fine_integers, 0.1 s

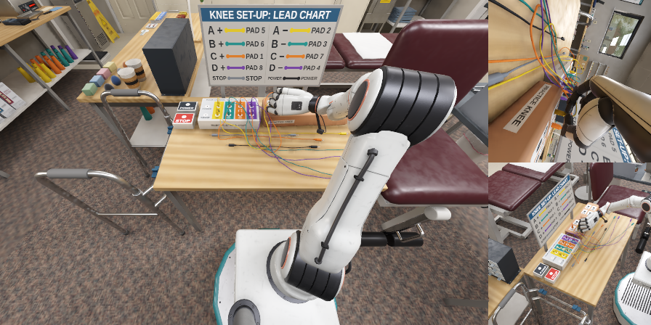R 732 6 114, 89 27 -38, -26 96 6, 0, tips 26 55 155, 31 76 158, 9 63 94, -14 59 83, -31 57 76. Base. Head 0 54. Camera 12 156 625, 58 0 -81, 0 -100 0
73242,617,11380,-2196,19566,2376,0,2564,5483,15522,3134,7564,15777,937,6315,9394,-1398,5903,8349,-3068,5728,7605,0,0,0,12,9510

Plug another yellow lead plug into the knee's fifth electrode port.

72820,418,10875,-2265,19626,2328,0,2364,5483,15522,2734,7564,15777,937,6313,9496,-1405,5911,8498,-3068,5728,7705,-1,-4,-3,4,9506
